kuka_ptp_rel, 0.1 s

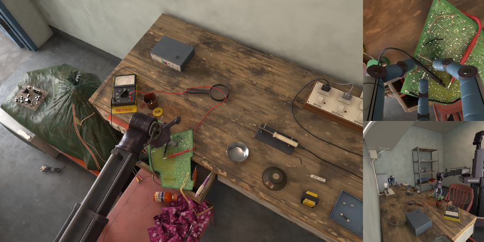R joints -52 166 166 -3 -76 155, 576 646 33, 19 17 -97, -21 -96 -20, 37, tips 0 -26 147, 23 13 147, -23 13 147. Torso joints 571. Camera 631 169 1059, 2 47 -88, 97 -22 -10

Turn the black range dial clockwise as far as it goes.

GRIP(36.6)
